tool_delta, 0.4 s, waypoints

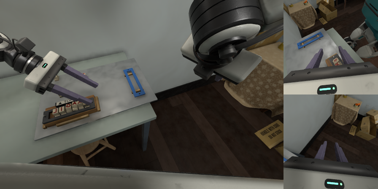R 218 248 266, 49 74 46, 68 0 -73, 35. L -189 340 259, 71 70 -4, -5 0 -100, 68. Base. Camera 443, 0 80 59, 100 0 0

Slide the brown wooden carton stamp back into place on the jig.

R500500499 L484514466514499486528 B500500500
